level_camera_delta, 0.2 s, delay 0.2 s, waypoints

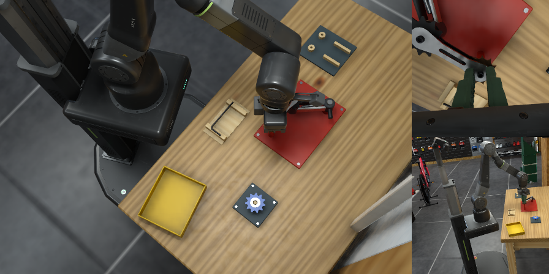R 65 1013 405, 0 100 0, -3 0 -100, 14. Camera 1109, -9 94 34, 100 9 0

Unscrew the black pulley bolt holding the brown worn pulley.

R500500500500499500486
